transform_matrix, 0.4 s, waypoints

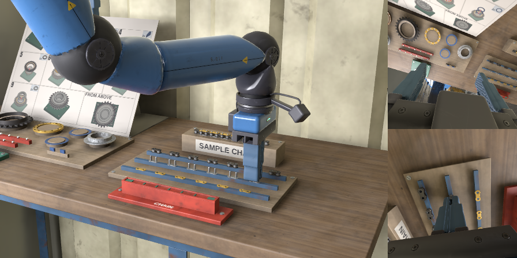R 470 -507 35, 0 0 -100, -99 16 0, 3. L 616 -67 293, 0 0 -100, 0 -100 0, 94. Base. Camera -434 -676 420, 91 29 -31, 30 -95 0
right matrix: -0.162 -0.987 0.001 0.470 -0.987 0.162 -0.002 -0.507 0.002 -0.002 -1.000 0.035; gripper: 0.003
left matrix: 1.000 0.000 0.000 0.616 0.000 -1.000 0.000 -0.067 0.000 0.000 -1.000 0.293; gripper: 0.094
base: 0.000 0.000 0.000

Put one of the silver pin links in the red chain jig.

right matrix: -0.163 -0.987 0.001 0.469 -0.987 0.163 -0.002 -0.506 0.002 -0.002 -1.000 0.045; gripper: 0.000
